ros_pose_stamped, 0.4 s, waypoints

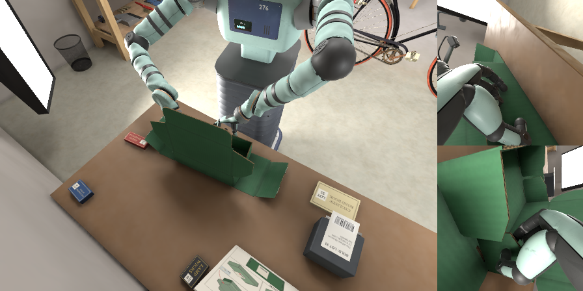R 516 -103 41, 52 -4 -85, 5 100 -1, 0, tips 15 28 90, 17 40 90, 5 39 51. L 402 16 33, 46 -2 -89, 4 100 0, 32, tips 13 -9 91, 13 -69 92, 5 -37 62. Base. Camera 878 252 761, -49 -27 -83, -42 90 -5
right_pose: {position: {x: 0.5160, y: -0.1034, z: 0.0415}, orientation: {x: 0.023, y: 0.962, z: -0.013, w: 0.273}}
right_gripper: {position: 0.0000}
right_thumb: {thumb_x: 0.0152, thumb_y: 0.0284, thumb_z: 0.0901}
right_index: {index_x: 0.0165, index_y: 0.0404, index_z: 0.0903}
right_middle: {middle_x: 0.0052, middle_y: 0.0385, middle_z: 0.0506}
left_pose: {position: {x: 0.4023, y: 0.0161, z: 0.0329}, orientation: {x: 0.022, y: 0.971, z: -0.004, w: 0.239}}
left_gripper: {position: 0.0317}
left_thumb: {thumb_x: 0.0131, thumb_y: -0.0086, thumb_z: 0.0910}
left_index: {index_x: 0.0131, index_y: -0.0692, index_z: 0.0917}
left_middle: {middle_x: 0.0050, middle_y: -0.0366, middle_z: 0.0625}
base: {forward: 0.0000, left: 0.0000, turn_left: 0.000}

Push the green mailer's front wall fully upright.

right_pose: {position: {x: 0.5186, y: -0.1043, z: 0.0335}, orientation: {x: 0.028, y: 0.885, z: -0.029, w: 0.464}}
right_gripper: {position: 0.0004}
right_thumb: {thumb_x: 0.0167, thumb_y: 0.0469, thumb_z: 0.0792}
right_index: {index_x: 0.0199, index_y: 0.0272, index_z: 0.0792}
right_middle: {middle_x: 0.0055, middle_y: 0.0379, middle_z: 0.0530}
left_pose: {position: {x: 0.4053, y: 0.0169, z: 0.0316}, orientation: {x: 0.020, y: 0.972, z: -0.003, w: 0.235}}
left_gripper: {position: 0.0318}
left_thumb: {thumb_x: 0.0130, thumb_y: -0.0084, thumb_z: 0.0908}
left_index: {index_x: 0.0131, index_y: -0.0694, index_z: 0.0918}
left_middle: {middle_x: 0.0044, middle_y: -0.0366, middle_z: 0.0622}
base: {forward: 0.0001, left: 0.0003, turn_left: 0.001}
